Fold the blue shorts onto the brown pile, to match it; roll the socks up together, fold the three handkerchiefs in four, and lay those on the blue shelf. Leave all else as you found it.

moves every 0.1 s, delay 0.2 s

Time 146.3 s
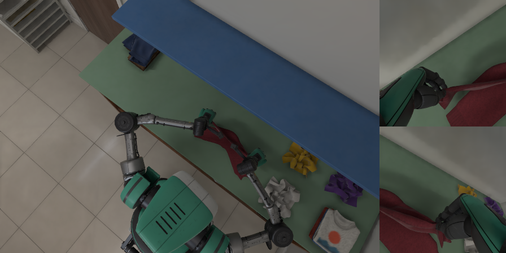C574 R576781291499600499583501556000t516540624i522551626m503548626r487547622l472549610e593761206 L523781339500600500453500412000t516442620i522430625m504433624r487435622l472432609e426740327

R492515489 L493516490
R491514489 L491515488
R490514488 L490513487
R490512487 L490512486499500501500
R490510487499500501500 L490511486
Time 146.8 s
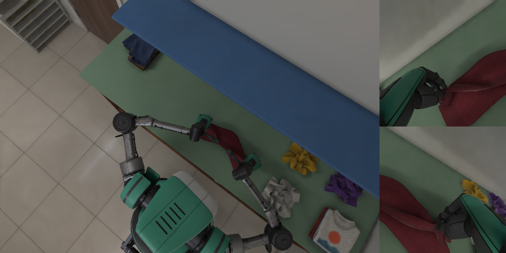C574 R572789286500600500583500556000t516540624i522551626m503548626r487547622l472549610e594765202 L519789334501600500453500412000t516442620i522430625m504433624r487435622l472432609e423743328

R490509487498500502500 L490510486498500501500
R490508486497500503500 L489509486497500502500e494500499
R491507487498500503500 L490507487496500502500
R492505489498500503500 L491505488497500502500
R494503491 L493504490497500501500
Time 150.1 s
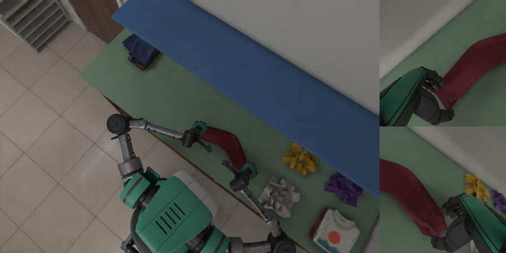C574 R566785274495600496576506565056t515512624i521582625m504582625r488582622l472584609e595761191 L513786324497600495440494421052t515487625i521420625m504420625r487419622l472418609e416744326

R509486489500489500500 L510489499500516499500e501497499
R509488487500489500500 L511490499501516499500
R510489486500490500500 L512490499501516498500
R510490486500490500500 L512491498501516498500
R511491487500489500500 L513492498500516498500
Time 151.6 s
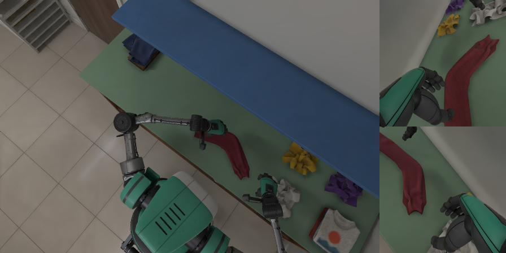C574 R581772254499600495530505595056t515512624i521582625m504582625r488582622l472584609e589759158 L531775320500600500400500493052t515487625i521420625m504420625r487419622l472418609e425744328

R510496487501490500500 L511500490500516500500
R510496487501490500500 L512499490500516500500
R510497487501491500500 L512500490500517500500
R509497488500491500500 L513500489500517499500e518502501
R509497488500491501500 L513500488500516500500e519500500
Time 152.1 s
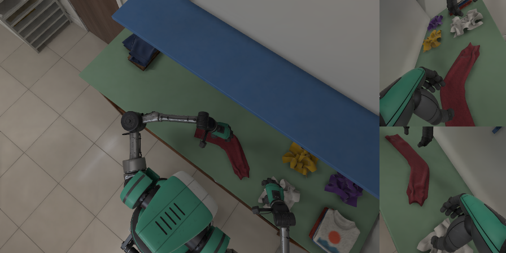C574 R586770246500600496511504599056t515512624i521582625m504582625r488582622l472584609e583758149 L538775314500600500403500526052t515487625i521420625m504420625r487419622l472418609e435747330

R509497487501490501500 L513499488500516500500
R510497487501490500500 L513499487500516500500
R509497487501490500500 L513500487500516500500
R509497487500491500500 L514500486500516500500
R510498487500491500500 L514500486500516500500
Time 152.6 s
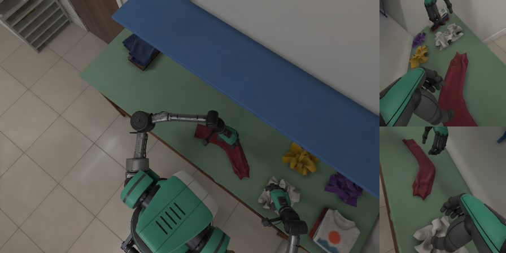C574 R591769241500600497495503600056t515512624i521582625m504582625r488582622l472584609e581758145 L544775309500600500414500550052t515487625i521420625m504420625r487419622l472418609e444748330

R510498488501491500500 L514499484500517500500
R509498488501490500500 L514500484500517500500
R509498487501490500500 L514500483500516499500e527498492
R509499487500491501500 L514500484500515499500
R508499488500492501500 L513499484500514500500
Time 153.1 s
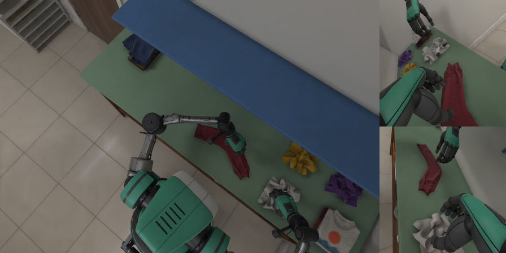C574 R596768234501600499478501598056t515512624i521582625m504582625r488582622l472584609e579757142 L551775301500600500432500574052t515487625i521420625m504420625r487419622l472418609e457749327

R507500490500492500500 L511500486500513500500
R505499493500494500500 L509500489500510500500
R504499495500496500500 L506500492500507500500
hold
hold
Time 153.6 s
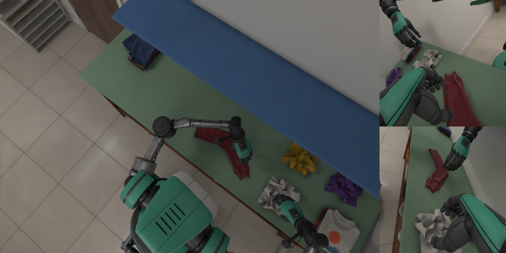C574 R599767229500600500464500593056t515512624i521582625m504582625r488582622l472584609e578757142 L557775294500600500452500588052t515487625i521420625m504420625r487419622l472418609e469749323

hold
hold
hold
L503501493501501500500t500501500m500499500r500499500l500498500
L507502485501502500500
L511506477501504500500
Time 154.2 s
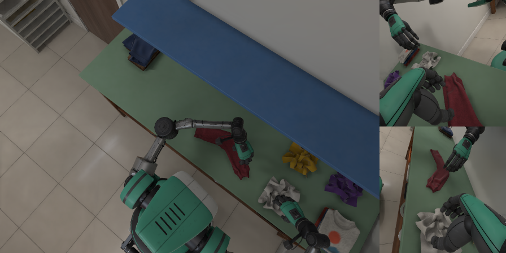C574 R600767228500600500463500593056t515512624i521582625m504582625r488582622l472584609e578757142 L558775293500600500454500589052t515487625i521420625m504420625r487419622l472418609e470750322

L513509473501505501500
L512512472502505501500e518500489
L511514474502505501500e517500489
L509517477501505500500e514503491
L508518480501505500500
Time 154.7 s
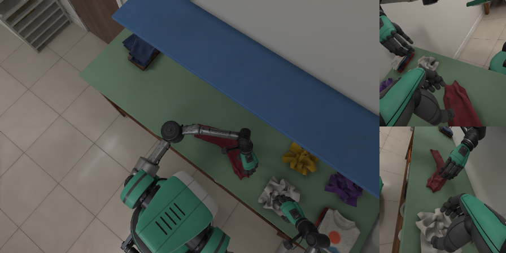C574 R600767228500600500463501593056t515512624i521582625m504582625r488582622l472584609e578757142 L564779280499600503461497592053t515487625i521420625m504419625r487419622l472416609e478750317

L507519483501505500500
L506520486501504500500
L504521490501502500500
L502520492
L500517495
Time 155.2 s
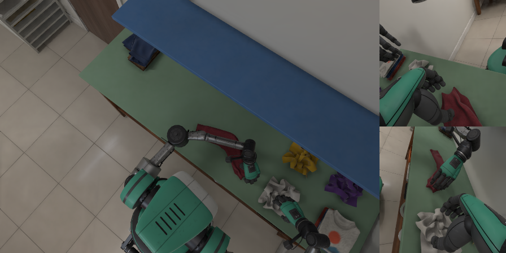C574 R600767228500600500463500593056t515512624i521582625m504582625r488582622l472584609e578757142 L568789271499600505469495595053t515487625i521420625m504419625r487419622l472416609e484753313

L500512497
L500506499
hold
hold
hold
